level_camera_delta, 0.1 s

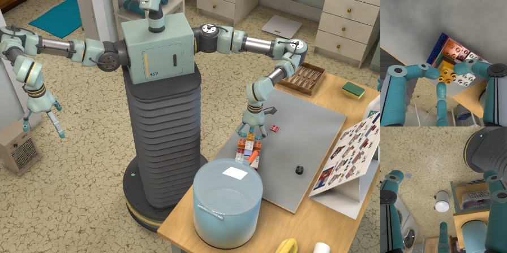R -525 1087 1047, 0 100 0, 96 0 27, 142, tips 0 -82 147, 71 41 147, -71 41 147. L 240 1323 1189, -1 100 -7, 74 -3 -67, 29, tips 0 27 131, 12 -9 129, -20 -16 132. Base. Camera 1426, -1 73 69, 100 1 0

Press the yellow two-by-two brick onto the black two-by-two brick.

R499500501500500500500 L515477514500499500512t500506501i512494501m493497502 B500500500
